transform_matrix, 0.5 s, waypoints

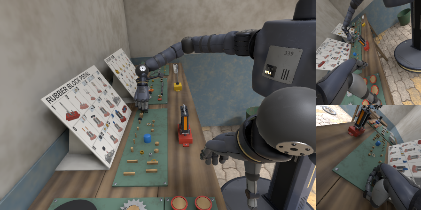R 529 -375 2, 0 0 -100, 33 95 0, 0, tips 18 35 105, 19 56 108, 6 44 71, -10 41 63, -21 39 57. L 496 264 140, 1 0 -100, 11 99 0, 96, tips 15 12 123, 21 -106 124, 4 -106 125, -13 -107 122, -28 -104 102. Base. Camera 708 494 447, -24 -87 -42, -95 30 -7
right matrix: -0.946 0.325 -0.002 0.529 0.325 0.946 -0.003 -0.375 0.001 -0.003 -1.000 0.002; gripper: 0.000; thumb: 0.018 0.035 0.105; index: 0.019 0.056 0.108; middle: 0.006 0.044 0.071; ring: -0.010 0.041 0.063; little: -0.021 0.039 0.057
left matrix: -0.994 0.109 0.009 0.496 0.109 0.994 0.001 0.264 -0.009 0.002 -1.000 0.140; gripper: 0.096; thumb: 0.015 0.012 0.123; index: 0.021 -0.106 0.124; middle: 0.004 -0.106 0.125; ring: -0.013 -0.107 0.122; little: -0.028 -0.104 0.102
base: 0.000 0.000 0.000

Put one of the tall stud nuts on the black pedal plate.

right matrix: -0.946 0.325 -0.002 0.529 0.325 0.946 -0.003 -0.375 0.001 -0.003 -1.000 0.008; thumb: 0.018 0.039 0.104; index: 0.019 0.051 0.106; middle: 0.006 0.044 0.066; ring: -0.010 0.041 0.058; little: -0.021 0.040 0.054
left matrix: -0.994 0.109 0.009 0.496 0.109 0.994 0.001 0.265 -0.009 0.002 -1.000 0.140
